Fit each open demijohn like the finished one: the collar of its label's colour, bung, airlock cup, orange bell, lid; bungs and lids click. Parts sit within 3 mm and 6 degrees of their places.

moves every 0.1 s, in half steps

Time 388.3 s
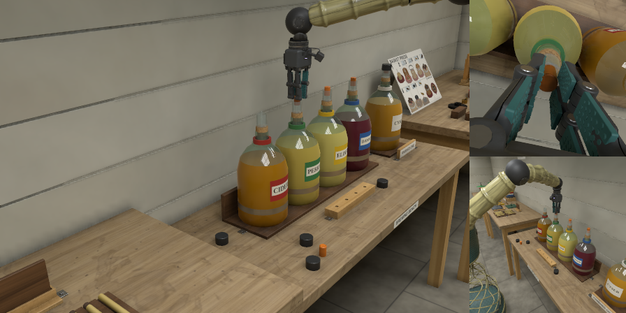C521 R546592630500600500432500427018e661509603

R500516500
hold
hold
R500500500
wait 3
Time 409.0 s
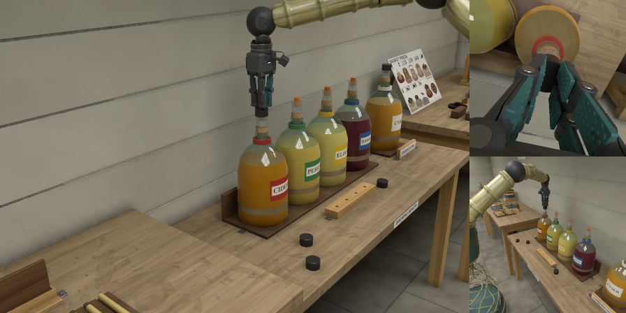C521 R514588596500600500432500427016e632509586

hold
R501506498
R501512498
R500514500
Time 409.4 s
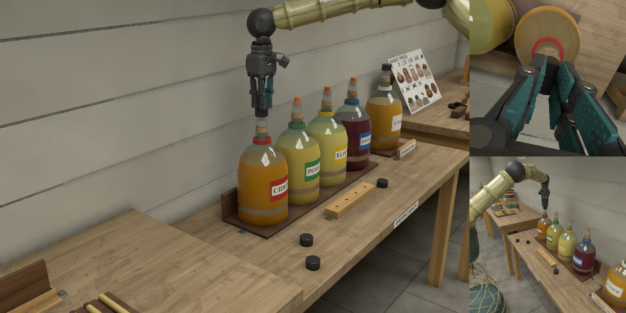C521 R514589595500600500432500427016e632510586

R499516502
R499524502
R497530500
R497536500
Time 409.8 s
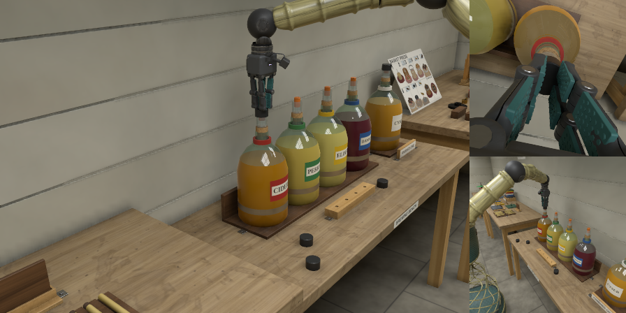C521 R514589595499600500432500427016e632510586

R496540502e494518511
hold
hold
hold
R499520502
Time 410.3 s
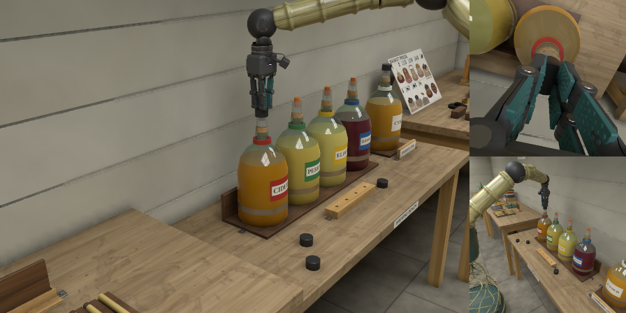C521 R514589595499600500432500427016e632510586

R498502499
R505484487
R512468469
R527472440e525464487
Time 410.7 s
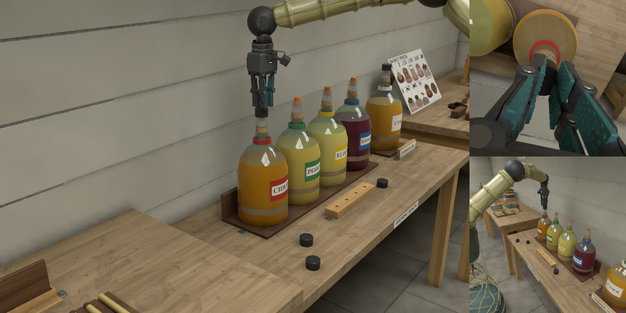C521 R515586592500600500432500427016e633507585

R537494414500500500540e531460486
R540524407500500500540e527464485
R537544410498500499540e518474486
R535562416498500499500e507484488
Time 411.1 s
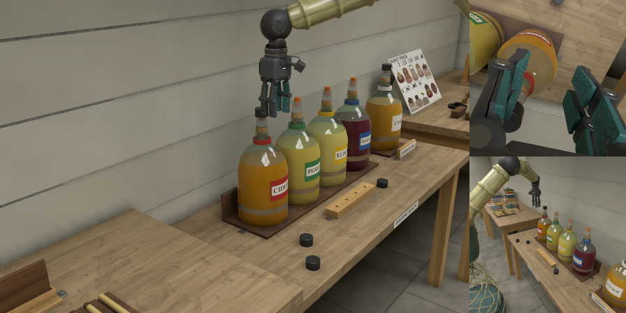C521 R523590573500600500432500427059e639500581

R532570423e500490490
R530578429e492498491
R529582434e486502489
R527588437e479506488
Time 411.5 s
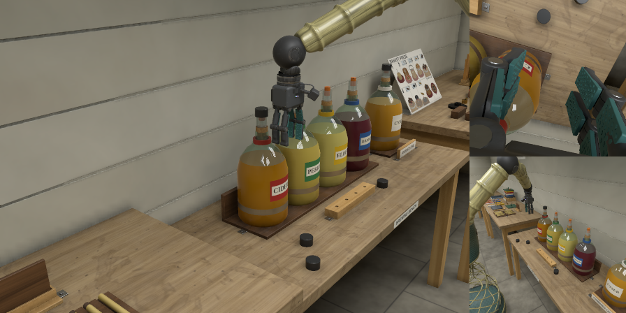C521 R530606558500600500432500427058e637498578

R524590440e473510486
R523592444e468514485
R524592447e462516483
R521594450e459518481
